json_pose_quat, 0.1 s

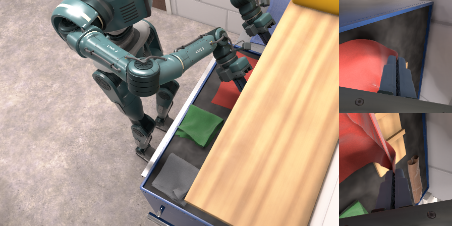R 573 -87 496, 69 -28 -67, 69 -3 72, 2. L 571 135 497, 69 -16 -71, 66 -27 70, 2. Base. Camera 736 -675 1417, -34 39 -86, 86 49 -12
{"right": {"position": [0.573, -0.087, 0.496], "rotation": [0.364, 0.692, 0.595, 0.184], "gripper": 0.002}, "left": {"position": [0.571, 0.135, 0.497], "rotation": [0.286, 0.756, 0.532, 0.252], "gripper": 0.002}, "base": [0.000, 0.000, 0.000]}

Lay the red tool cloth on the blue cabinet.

{"right": {"position": [0.557, -0.089, 0.503], "rotation": [0.354, 0.698, 0.599, 0.171], "gripper": 0.000}, "left": {"position": [0.552, 0.136, 0.504], "rotation": [0.275, 0.758, 0.540, 0.240], "gripper": 0.005}}
